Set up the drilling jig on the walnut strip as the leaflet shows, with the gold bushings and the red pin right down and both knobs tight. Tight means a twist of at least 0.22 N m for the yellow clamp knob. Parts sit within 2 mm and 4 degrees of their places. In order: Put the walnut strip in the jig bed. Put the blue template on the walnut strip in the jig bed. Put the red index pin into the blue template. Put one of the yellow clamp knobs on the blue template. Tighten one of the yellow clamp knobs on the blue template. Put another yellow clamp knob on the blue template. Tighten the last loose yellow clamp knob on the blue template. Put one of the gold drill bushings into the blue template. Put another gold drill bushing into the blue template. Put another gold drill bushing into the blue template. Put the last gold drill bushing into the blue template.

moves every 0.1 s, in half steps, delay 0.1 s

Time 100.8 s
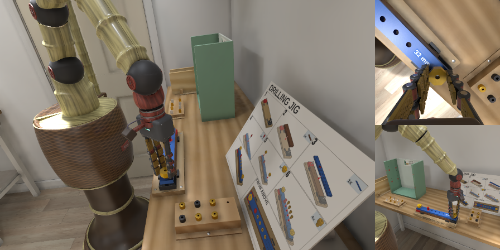C528 R472603374500600500563500422033e417461428

R498500501498616501500
R498500501498616501500
R498500501498616501500
R498500501498614501500
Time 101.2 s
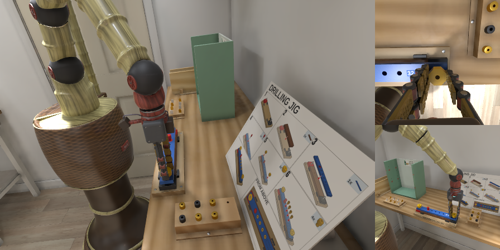C528 R472603374500600500495500400033e417462427

R498500501498614501500
R499500503499616503500
R499500503499616503500
R499498503499614503500
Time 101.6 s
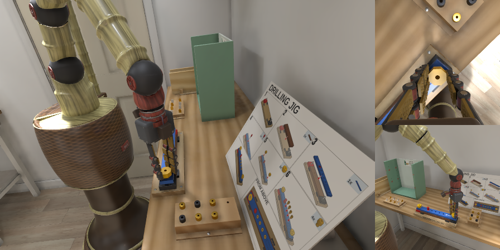C528 R472603374500600500423500436033e417462427

R499498503498614501500
R499498503499616503500
R499498503499616503500
R499498503499614503500
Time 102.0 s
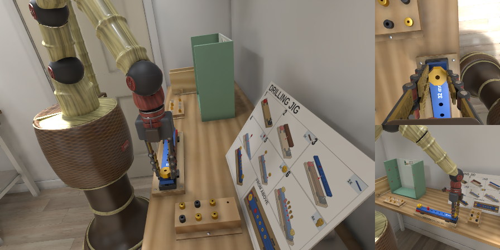C528 R472603374500600501401500513033e417462427

R499498503499614503500
R499498503499616503500
R499498503499616503500
R499498503499614503500
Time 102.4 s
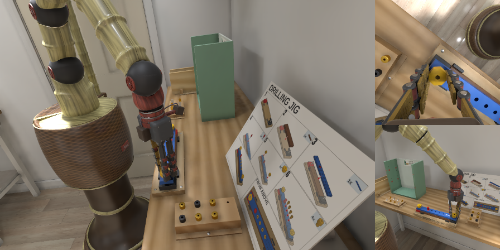C528 R472603374501600501442500582033e416462427

R499498503499614503500
R499496503499612503500
R499496503498598501500
R499496503498578501500
